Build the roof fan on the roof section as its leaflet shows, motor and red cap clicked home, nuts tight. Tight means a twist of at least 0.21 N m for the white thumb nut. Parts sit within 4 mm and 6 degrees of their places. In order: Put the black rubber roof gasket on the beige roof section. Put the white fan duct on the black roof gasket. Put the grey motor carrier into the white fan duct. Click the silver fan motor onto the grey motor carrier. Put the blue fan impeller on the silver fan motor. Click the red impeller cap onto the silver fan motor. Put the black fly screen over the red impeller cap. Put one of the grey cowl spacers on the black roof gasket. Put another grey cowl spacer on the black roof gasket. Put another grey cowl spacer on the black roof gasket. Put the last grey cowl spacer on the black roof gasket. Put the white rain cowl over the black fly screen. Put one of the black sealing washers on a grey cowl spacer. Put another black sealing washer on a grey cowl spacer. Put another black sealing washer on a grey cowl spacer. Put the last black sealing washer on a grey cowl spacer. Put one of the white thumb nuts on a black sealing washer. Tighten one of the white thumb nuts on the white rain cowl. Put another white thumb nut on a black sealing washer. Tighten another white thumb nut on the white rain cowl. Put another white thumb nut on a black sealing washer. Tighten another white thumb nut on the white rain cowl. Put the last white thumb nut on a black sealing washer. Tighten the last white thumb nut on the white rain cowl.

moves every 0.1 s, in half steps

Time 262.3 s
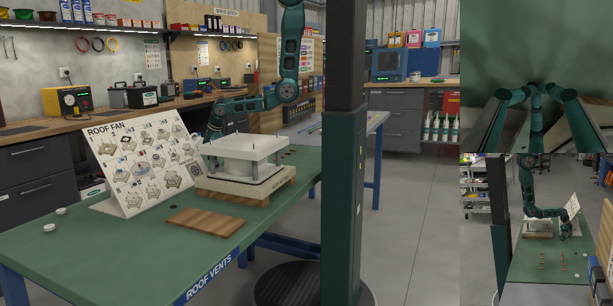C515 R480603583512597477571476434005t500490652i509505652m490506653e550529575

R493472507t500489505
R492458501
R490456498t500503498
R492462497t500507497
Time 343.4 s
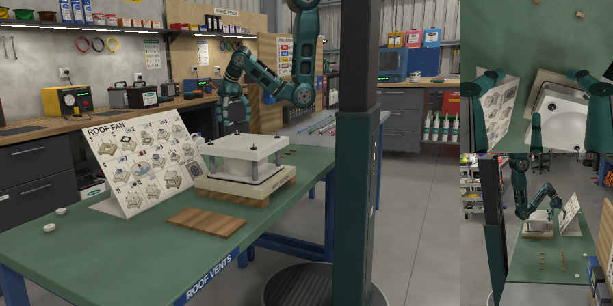C515 R495555579500600499567499426110t500434653i554531653m447530653e562534568

R477534589502526500500t500507500i491495500m510494500
R480542588502522500500t500508500i491495500m510494500
R480546586502520500500t500508500i491495500m510494500
R480548586502518500500t500508500i490494500m510494500
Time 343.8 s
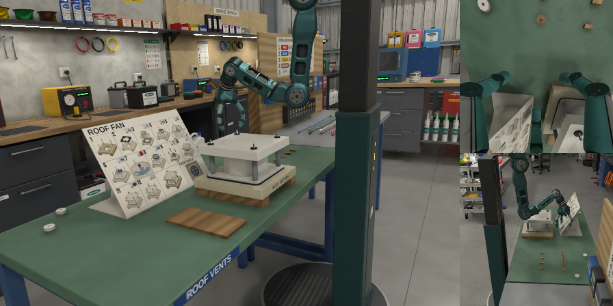C515 R491564599500600499553499416086t500443653i544525653m459524653e559533570

R480546588504516501500t500508500i490494500m510494500
R478546587504514503500t500508500i490494500m511494500
R478546585502512502500t500510500i489494500m510494500
R480546586502510500500t500512500i490494500m505497500
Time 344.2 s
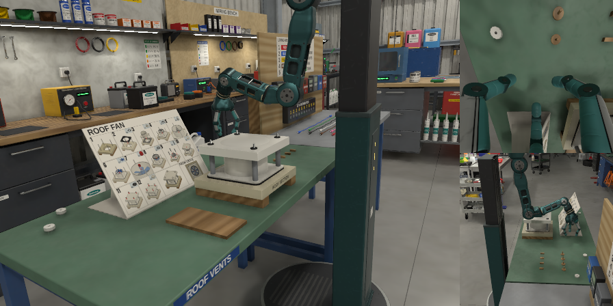C515 R487574618500600499545499410061t500454653i532518653m471517653e553533574

R480546586502510500500t500512500i495497500m504498500
R478548585502508500500t500512500i496498500
R478548587502506500500t500502500i495497499m505497499
R478546585502506502500t500504498i491495497m508495497
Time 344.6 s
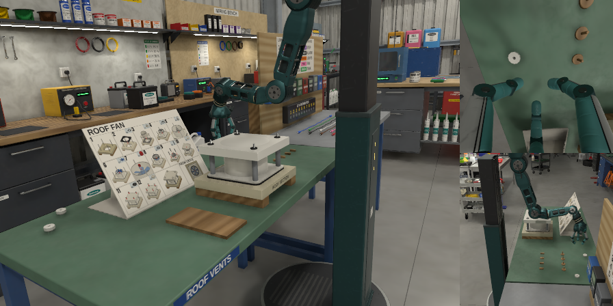C515 R482584637501600499539499408046t500465653i526515653m475515652e544530582

R480542578502504502500t500504500i499500500m500500499
R483536568502504500500t500505499i498499499m502499499
R486528552t500500501i504502501m496502502
R489518537t500501500
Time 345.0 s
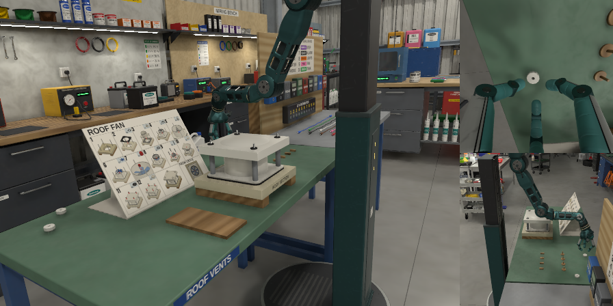C515 R479592651501600499537499407041t500469652i524514652m476514652e536525592

R495510517
hold
hold
hold
